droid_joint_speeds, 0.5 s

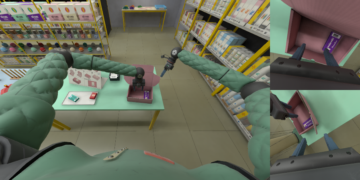R joints 68 42 -74 90 97 -85 -25, 814 -180 235, -21 35 -91, 90 -29 -32, 61. L joints 82 30 -109 103 77 -70 84, 708 33 116, 1 0 -100, 13 -99 0, 63. Torso joints 819. Base. Head 6 50. Camera 144 6 792, 63 7 -77, 10 -99 0

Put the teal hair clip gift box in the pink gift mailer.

[0.00, 0.00, 0.00, 0.00, 0.00, 0.00, 0.00, 0.45, 0.01, 0.42, -0.03, 0.20, -0.06, 0.05, 0.22, 0.40, -0.001, 0.000, 0.000, 0.000, 0.00, 0.00]
